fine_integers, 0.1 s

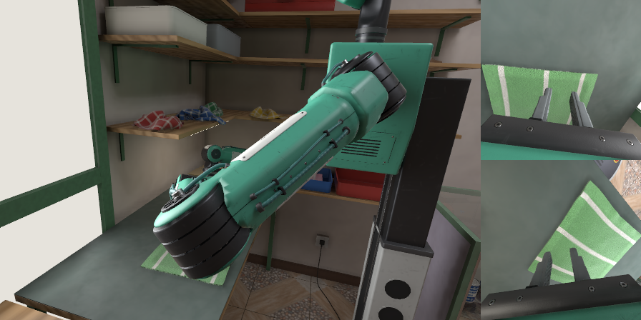R 527 -55 910, -9 25 -96, -73 64 24, 31. L 507 218 907, 25 -9 -96, 97 6 24, 31. Base. Camera 141 830 1387, 28 -92 -28, -95 -30 5
52666,-5523,90976,-12474,28274,4205,3068,50746,21781,90673,20003,20915,1547,3087,0,0,0

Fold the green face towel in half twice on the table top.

54567,-5212,90689,-14496,27430,3850,3068,52831,21806,90381,20389,21212,818,3087,2,-1,-3
